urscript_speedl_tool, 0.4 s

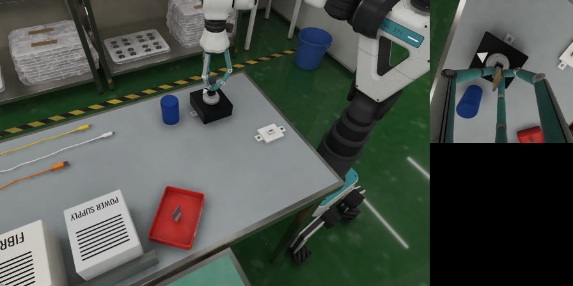R 26 620 736, 2 100 -4, 46 -4 -89, 6, tips 0 -19 198, 4 2 199, -4 2 199. Base. Camera 729, 4 78 63, 100 -5 0

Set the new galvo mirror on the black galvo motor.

speedl(in_tool([0.000, -0.001, 0.024, 0.00, 0.00, 0.00]), a=5)
rq_move(226)
set_thumb([0.000, 0.000, 0.000])
set_index([0.000, 0.000, 0.000])
set_middle([0.000, 0.000, 0.000])
set_base([0.000, 0.000, 0.000])
